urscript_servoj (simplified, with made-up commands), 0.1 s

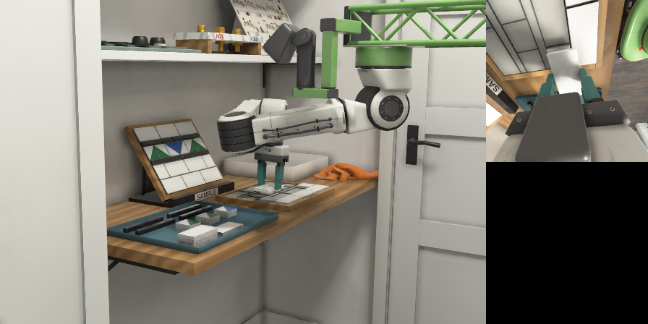R joints -47 80 88 116 -79 -97 17, 711 -67 77, 5 3 -100, -100 -7 -5, 48. Torso joints 395. Base. Camera -282 1457 438, 58 -80 -16, -81 -58 1
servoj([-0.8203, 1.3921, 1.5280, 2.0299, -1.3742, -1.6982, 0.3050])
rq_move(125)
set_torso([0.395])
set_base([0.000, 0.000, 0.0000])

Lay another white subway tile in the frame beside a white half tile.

servoj([-0.6549, 1.3856, 1.5103, 1.9531, -1.3589, -1.7128, 0.2205])
rq_move(151)
set_base([0.000, 0.000, 0.0001])
